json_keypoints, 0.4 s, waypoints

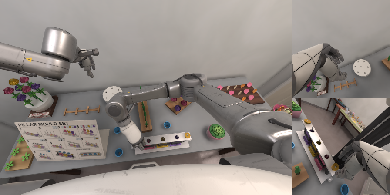R 301 21 152, -1 -1 -100, -86 -50 1, 44, tips 14 21 134, 25 81 136, 7 81 135, -11 43 71. L 584 212 382, 0 0 -100, -98 -17 0, 40, tips 14 -23 134, 25 -79 136, 6 -79 135, -11 -43 71. Base. Head -6 55. Camera 128 -5 785, 56 -6 -82, -11 -99 0
{"right": {"points": [301.6, 21.9, 272.1, 328.7, 37.3, 151.9, 273.4, 5.0, 152.3], "thumb": [13.7, 20.9, 133.8], "index": [25.4, 81.0, 135.5], "middle": [6.8, 81.1, 135.2], "ring": [-10.9, 43.3, 71.2]}, "left": {"points": [583.6, 211.6, 501.6, 554.6, 206.5, 381.5, 613.6, 217.0, 381.8], "thumb": [14.0, -22.6, 134.3], "index": [25.5, -78.7, 135.5], "middle": [6.3, -78.6, 135.1], "ring": [-10.6, -43.3, 71.0]}, "base": [0.0, 0.0, 0.000], "head": [-0.106, 0.965]}

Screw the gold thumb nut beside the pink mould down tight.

{"right": {"points": [301.5, 20.0, 272.4, 328.5, 35.4, 152.2, 273.2, 3.2, 152.7], "thumb": [13.8, 20.5, 134.1], "index": [25.5, 81.1, 135.5], "ring": [-10.9, 43.3, 71.3]}, "left": {"points": [583.6, 211.0, 501.7, 554.7, 206.1, 381.6, 613.7, 216.5, 381.8], "thumb": [14.1, -22.6, 134.3], "index": [25.4, -79.3, 135.5], "ring": [-10.6, -43.0, 71.0]}}
